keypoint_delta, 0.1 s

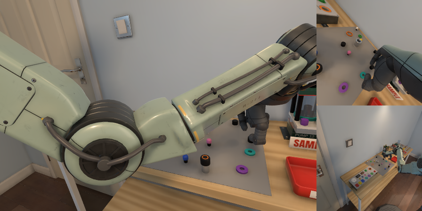R 222 276 414, -1 100 0, 8 0 100, 22, tips 22 27 129, 22 85 130, 8 52 90, -13 49 80. Camera 333, -4 35 93, 99 12 0

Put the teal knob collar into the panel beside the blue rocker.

R505537500503500499504500499t500500500i500500500m500500500r500500500
